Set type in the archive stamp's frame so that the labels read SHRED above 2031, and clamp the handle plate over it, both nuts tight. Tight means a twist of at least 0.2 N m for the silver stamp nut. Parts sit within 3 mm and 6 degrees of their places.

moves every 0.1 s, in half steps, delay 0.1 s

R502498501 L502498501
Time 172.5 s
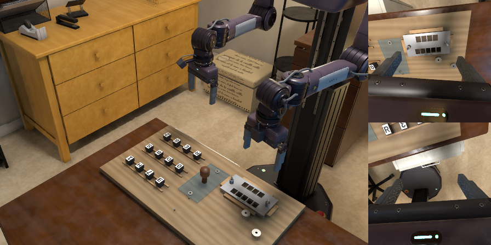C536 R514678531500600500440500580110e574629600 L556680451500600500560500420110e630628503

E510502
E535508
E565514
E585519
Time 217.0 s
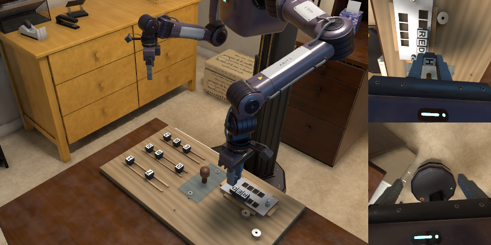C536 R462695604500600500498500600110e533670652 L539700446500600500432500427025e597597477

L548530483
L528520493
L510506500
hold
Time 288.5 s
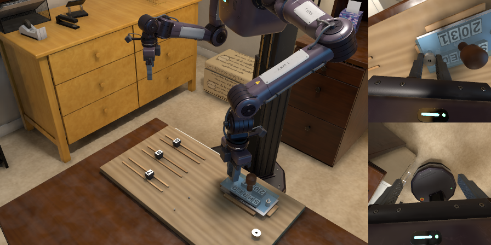C536 R462695604500600500498500600110e533670652 L538709461500600500527500404023e598599477

L500498503500614500500
L500498503500614500500
L500498503500614500500
L500498503500612500500
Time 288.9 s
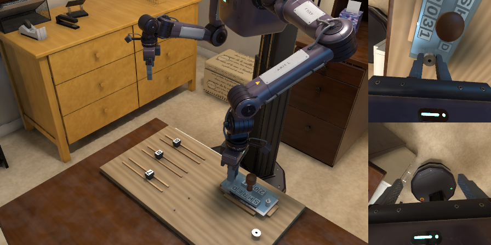C536 R462695604500600500498500600110e533670652 L538709461500600500443500418023e598599477

L500498503500612500500
L502498504500614500500
L502498504500614500500
L502498504500614500500
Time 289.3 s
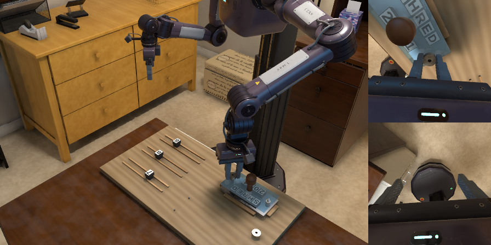C536 R462695604500600500498500600110e533670652 L538710461500600500400500492023e598599477

L502498504500612500500
L502498504500614500500
L502498504499614502500
L502498504500612500500
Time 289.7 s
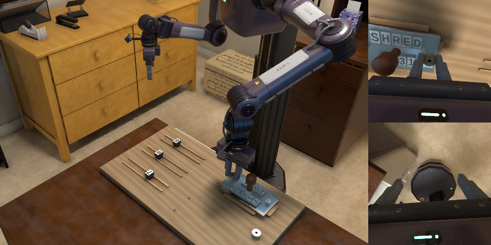C536 R462695604500600500498500600110e533670652 L538710461500600500430500571023e598599477

L500498503500612500500
L502498501500614500500
L502498501500614500500
L502498501500612500500
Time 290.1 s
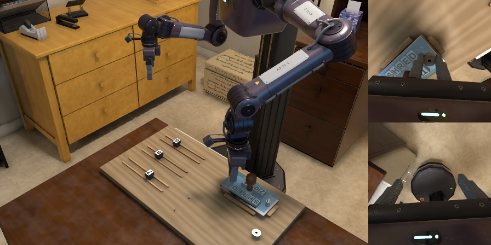C536 R462695604500600500498500600110e533670652 L538710461500600500510500600023e598599477

L502498501500612500500
L502498501500606500510
L502498501500566500500
L502498501500522500500
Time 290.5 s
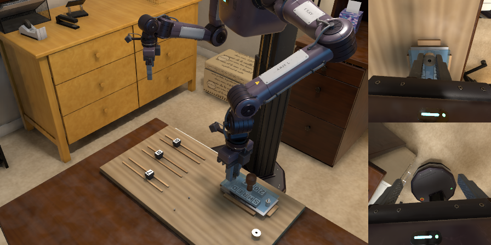C536 R462695604500600500498500600110e533670652 L538710461500600500578500562023e598599477

hold
hold
hold
L500498503500492500500
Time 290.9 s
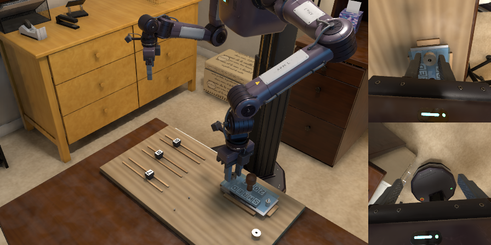C536 R462695604500600500498500600110e533670652 L538710461500600500580500559033e598599477

L500498503500454500500
L500498503500412500500
L500498503500394500500
L500498503500390500500
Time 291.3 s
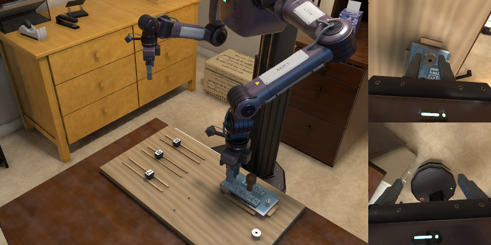C536 R462695604500600500498500600110e533670652 L538710461500600500546500589033e598599477

L500498503500390500500
L502498504500392500500
L502498504500392500500
L502498501497392500500
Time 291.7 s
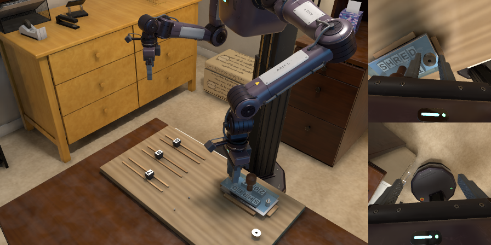C536 R462695604500600500498500600110e533670652 L538710461500600501464499593033e598599477

L502498501497392500500
L500498503500392500500
L500498503500390500500
L502498501500390500500
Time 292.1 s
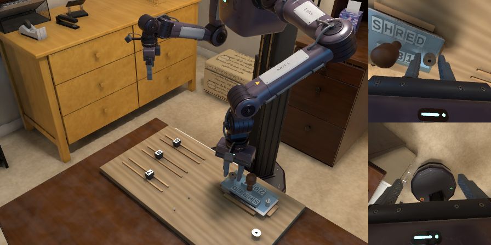C536 R462695604500600500498500600110e533670652 L538710461500600500406500535033e598599477

L502498501500392500500
L500498503500392500500
L500498503500392500500
L502498504500392500500
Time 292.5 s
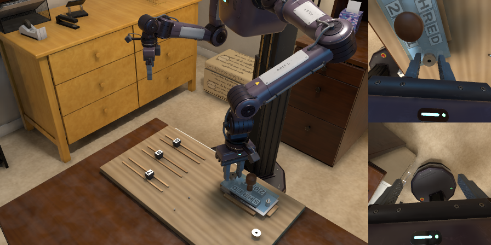C536 R462695604500600500498500600110e533670652 L538710461500600500411500454033e598599477

L502498504500390500500
L502496501500390500500
L502498501500392500500
L502498501500392500500
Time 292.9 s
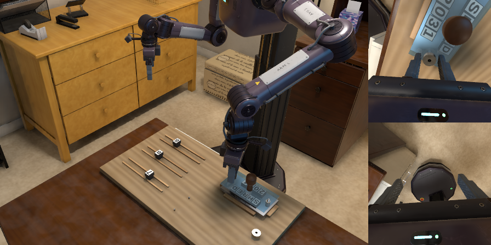C536 R462695604500600500498500600110e533670652 L538710461500600500476500403033e598599477

L500498503500392500500
L500498503500392500500
L500498503500392500500
L500498503500392500500
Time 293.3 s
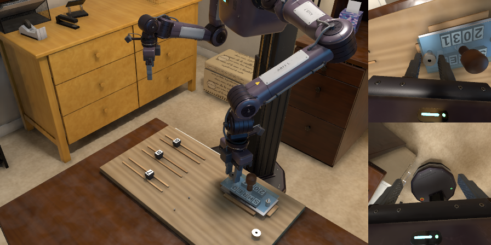C536 R462695604500600500498500600110e533670652 L538710461500600500556500417033e598599477

L502498501500392500500
L503498502500398500483
L502498504500436500500
L500498503500476500500
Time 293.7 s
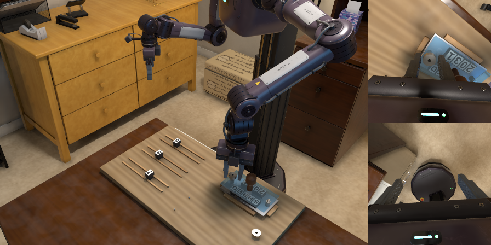C536 R462695604500600500498500600110e533670652 L538710461500600500598500480033e598599477

hold
hold
hold
hold
L502496501499546502492
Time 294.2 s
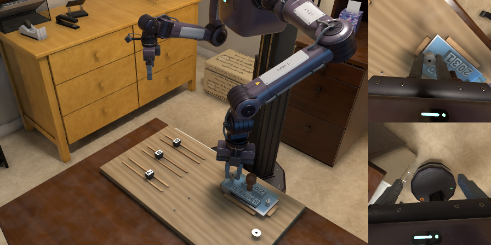C536 R462695604500600500498500600110e533670652 L538710461500600500599500485023e598599477

L502498501499594502500
L500498503500608500500
L500496503500608500500
L500498503500608500500
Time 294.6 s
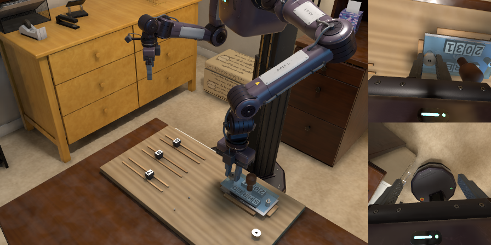C536 R462695604500600500498500600110e533670652 L538710461500600500568500427023e598599477

L502498501500608500500
L502498501500610500500
L502498501500610500500
L502498501500608500500
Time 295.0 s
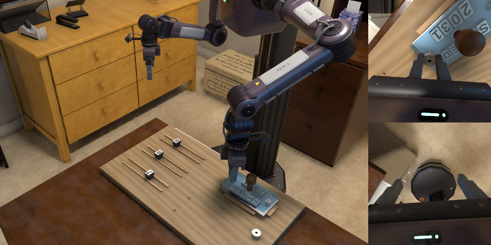C536 R462695605500600500498500600110e533670652 L538710461500600500490500400023e598599477

L502498501500608500500
L502498501500610500500
L502498501500608500500
L502498501500608500500
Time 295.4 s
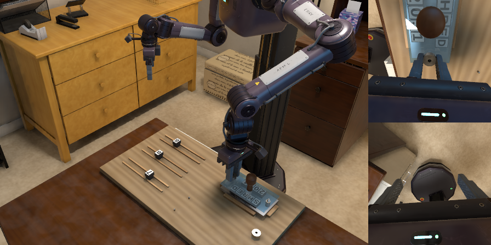C536 R462695604500600500498500600110e533670652 L538710461500600500419500441023e598599477

L502498501500608500500
L502498501500610500500
L502498501500610500500
L502498501500608500500
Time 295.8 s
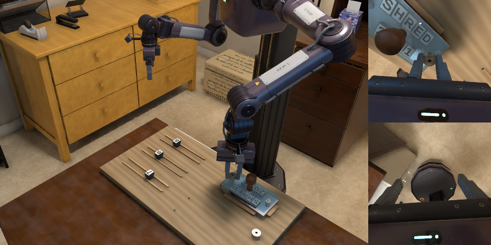C536 R462695604500600500498500600110e533670652 L538710461500600500402500521023e598599477

L502498501500608500500
L502498501500608500500
L502498501500610500500
L502498501500610500500
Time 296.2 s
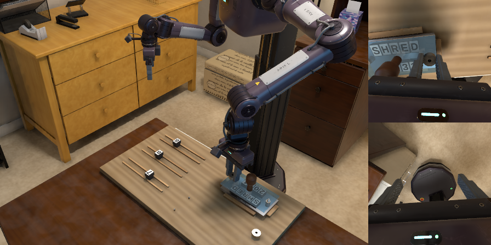C536 R462695604500600500498500600110e533670652 L538710461500600500450500587023e598599477

L500496503500608500500
L500498503500608500500
L500498503500610500500
L500498503500608500500
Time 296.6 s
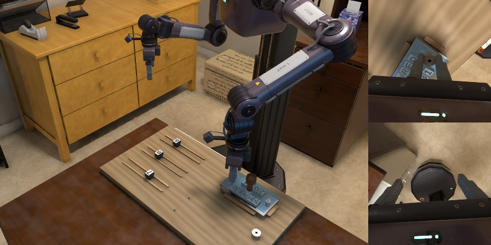C536 R462695604500600500498500600110e533670652 L538710461500600500532500595023e598599477

L500498503500600500510
L500498503500562500500
L500496503500522500500
hold
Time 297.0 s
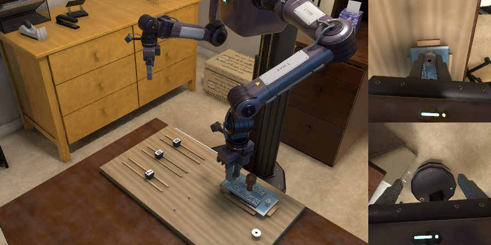C536 R462695604500600500498500600110e533670652 L538710461500600500579500561023e598599477

hold
L502498501
L502498501500492500500
L500498503500454500500
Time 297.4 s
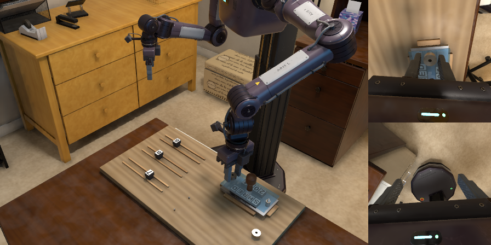C536 R462695604500600500498500600110e533670652 L538710461500600500579500561033e598599477

L502498504500412500500
L503498502500394500500
L502498501500392500500
L502498501500390500500
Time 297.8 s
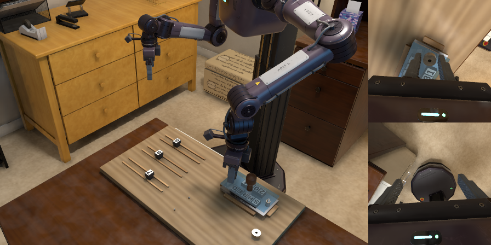C536 R462695604500600500498500600110e533670652 L538710461500600500525500597033e598599477

L502500504500390500500
L500498503500392500500
L500498503500392500500
L502498501498392499500
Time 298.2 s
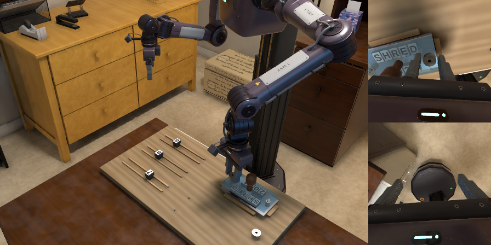C536 R462695604500600500498500600110e533670652 L538710461500600500444499583033e598599477

L502498501498390499500
L502498504500392500500
L502498504500392500500
L502498501500392500500
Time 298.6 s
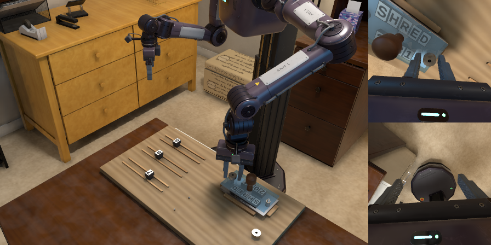C536 R462695604500600500498500600110e533670652 L538710461500600500401500513033e598600477

L502498501500392500500
L500496503500390500500
L500498503500392500500
L502498504500392500500
